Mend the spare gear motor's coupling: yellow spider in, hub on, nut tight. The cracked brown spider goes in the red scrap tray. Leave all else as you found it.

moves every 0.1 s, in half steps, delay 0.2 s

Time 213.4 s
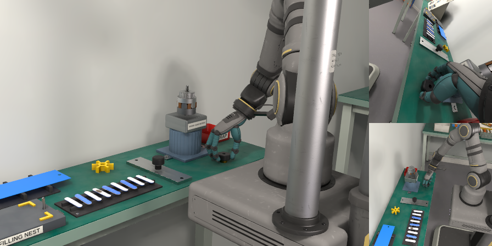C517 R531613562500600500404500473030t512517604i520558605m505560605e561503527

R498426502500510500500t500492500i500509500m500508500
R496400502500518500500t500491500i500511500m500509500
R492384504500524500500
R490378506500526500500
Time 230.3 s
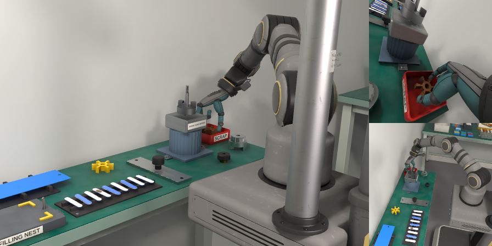C517 R522610610500598479400500499031t513509605i513567605m506537553e557534551

R500504500
hold
hold
hold
Rt500509499i501491499
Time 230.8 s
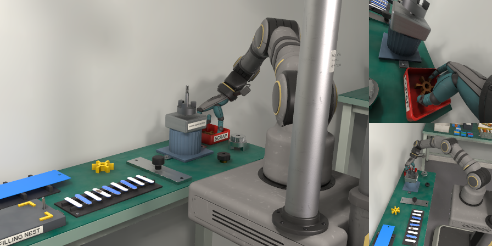C517 R522612610500598479400500499031t513509605i513567605m506537553e557536552

Rt499500500i500499500
Rt500499500i500501500
R500496500t500499500i500502500
R500478500t500498500i500502500
R500456500t500497500i500502500
R500436500t500495500i500506500m500499503
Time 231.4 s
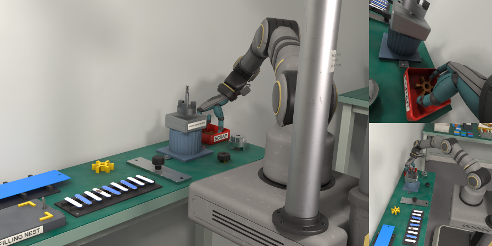C517 R522612610500598479400500499034t512507605i513569605m506537553e557536552

R498420498t500497500i500505500m500499506
R496398498498498500500t500499500
R494380496m499500505
R492366492498496500500m499500504
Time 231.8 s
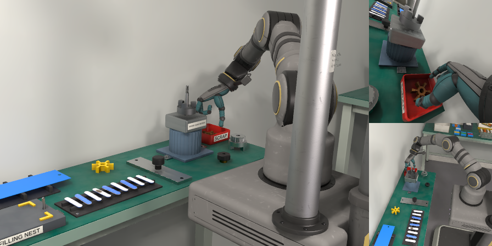C517 R522605610500598479400500499039t512503605i513573605m506537555e557531550

R488362488500496500500
R480362480500496500500
R469366473500496500500
R455378457498496500500
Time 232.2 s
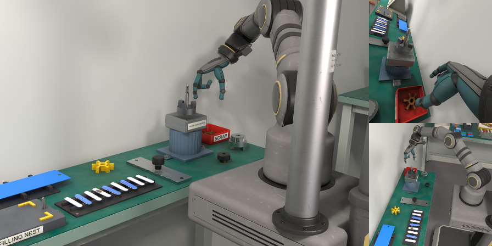C517 R521585609500598479400500497040t512503605i513575605m505536561e557524546

R441394443498496500500
R425424428498496500500
R412458416500496500500
R406498410500496500500
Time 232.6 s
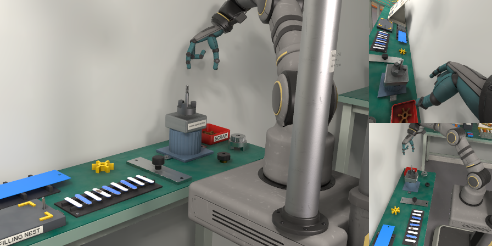C517 R514560603501598479400500495040t512503605i513575605m505536562e555515540

R406528408500496500500
R410552410500496500500
R412564414500496500500
R416574416500496500500
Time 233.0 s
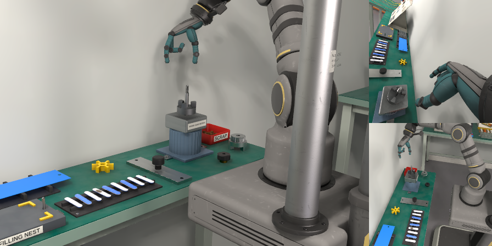C517 R501556590502598479400500493040t512503605i513575605m505536562e551505529

R418578420500496500500
R418582420500496500500
R418582422500496500500
R420584422500496500500
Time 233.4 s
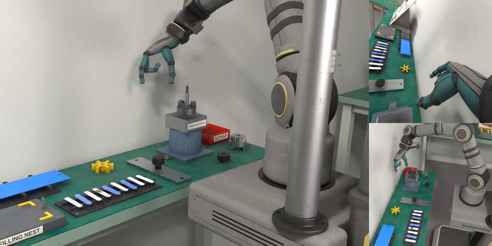C517 R485569573503598479400501490040t512503605i513575605m505536562e548502524

R420584422500496500500
R422586422500496500500
R422584424
R431578429500496502500
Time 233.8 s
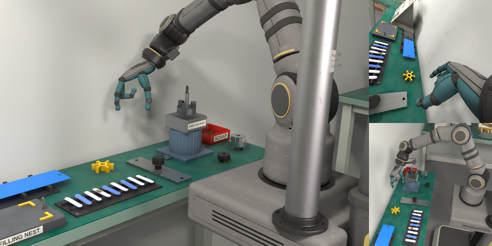C517 R471584560503598479401501488040t512503605i513575605m505536562e543504524

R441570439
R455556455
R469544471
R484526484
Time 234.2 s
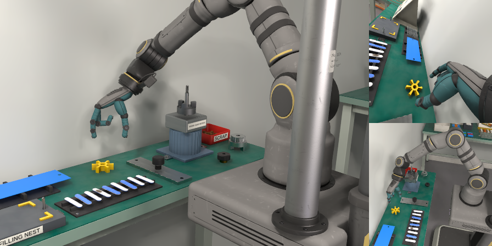C517 R459597547504598479401501486040t512503605i513575605m505536562e536508526

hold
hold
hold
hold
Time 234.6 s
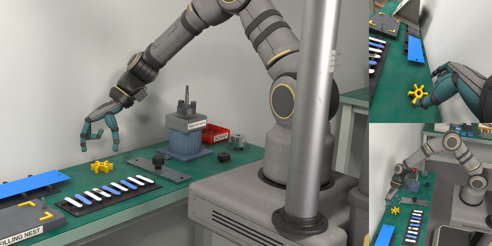C517 R455603543503598479401500485040t512503605i513575605m505536562e533511528

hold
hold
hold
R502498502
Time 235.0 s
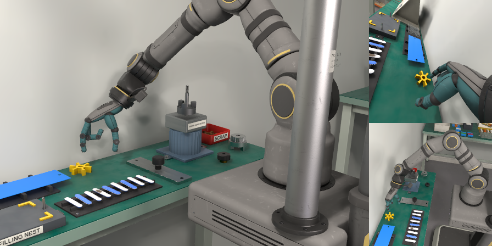C517 R455603543503598479401500485040t512503605i513575605m505536562e533511528

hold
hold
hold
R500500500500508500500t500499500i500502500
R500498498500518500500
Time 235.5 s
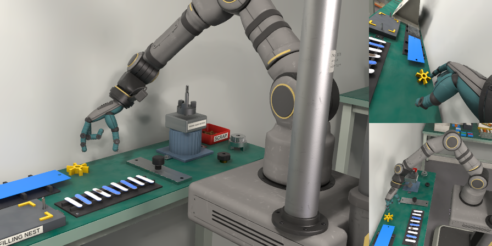C517 R455603543503598479401500485040t512503605i513575605m505536562e533511528

R498498494500532500500
R498496492500540500500
R498496492500546500500
R498498492500548500500
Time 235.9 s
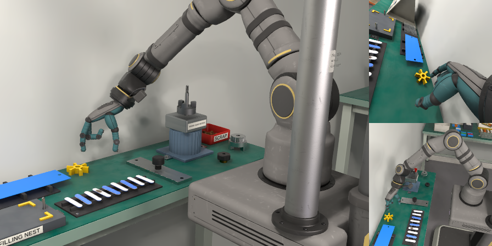C517 R455603543502598479400500491042t512502605i513577605m505536562e534510526

R498498492500548500500
R498498492500548500500
R498496492502548500500
R498498492502548500500
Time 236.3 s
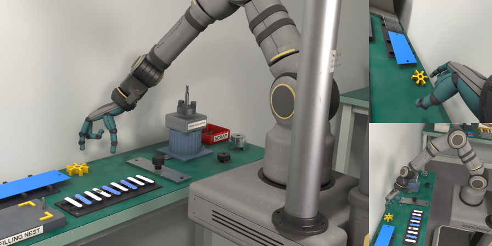C517 R454603541496598479402500522042t512502605i513577605m505536562e535506522

R496498494500548500500
R496498494500548500500
R496500494500548498500
R496500494500548498500
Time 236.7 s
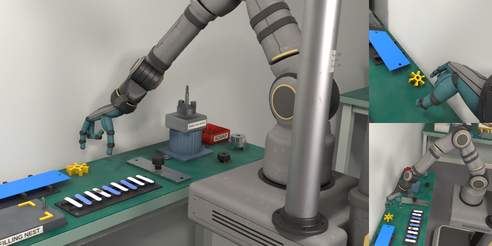C517 R453602540490598481412500548042t512502605i513577605m505536562e534503517

R496500494500546500500
R494498496502546500500
R494500496502546500500
R490496494502546500500e439548343
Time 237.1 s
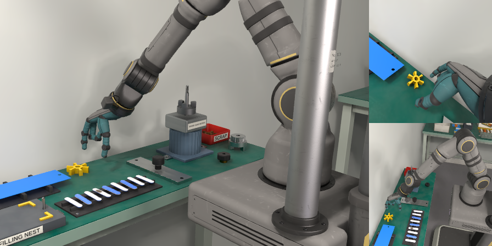C517 R452603539486598484429502571042t512502605i513577605m505536562e528501503

R488492496504546502500
R490492496504548500500
R490496496504548500500
R488496496502548500500
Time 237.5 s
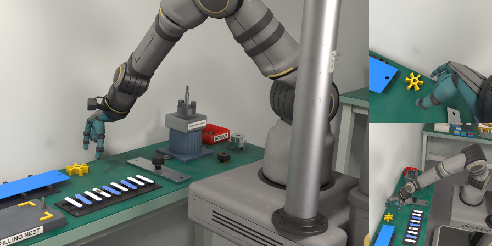C517 R451603538483598488451502587042t512502605i513577605m505536562e518508479

R488498498502548502500
R490500498502548500500
R490502498502550500500
R490502498502550500500
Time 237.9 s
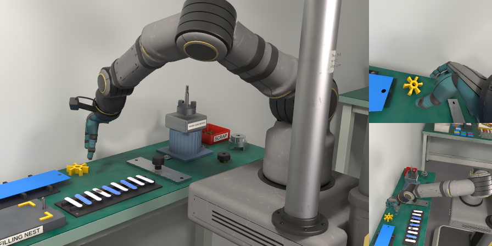C517 R449603538480598494477501597042t512502605i513577605m505536562e512525460

R490504500502550500500
R488504502500548500500
R488504502500548500500
R488504502500548500500
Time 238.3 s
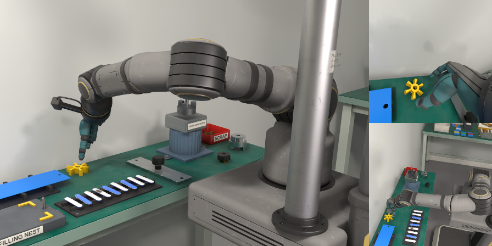C517 R447603537480598501505500600042t512502605i513577605m505536562e509540453

R486504500500548500500
R486504502500548500500
R488504502500540500500
R492502502500532500500e483528528
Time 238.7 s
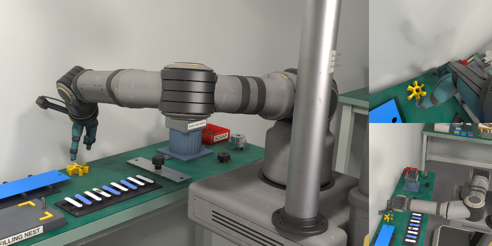C517 R445604537481598507533500594042t512502605i513577605m505536562e505548456

R496502502500520500500e490516518
R498500502
hold
hold
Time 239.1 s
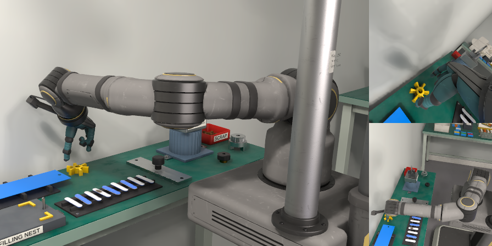C517 R443604538483598511551500586042t512502605i513577605m505536562e502553461

hold
R500512500500502502500
R500526498
R500536498500504502500
R500538498
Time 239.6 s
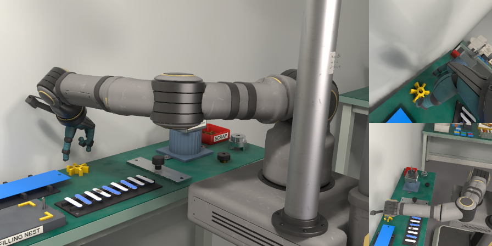C517 R443604538483598511553500585042t512502605i513577605m505536562e501553461

R500534500
R500528502
R500516502
hold
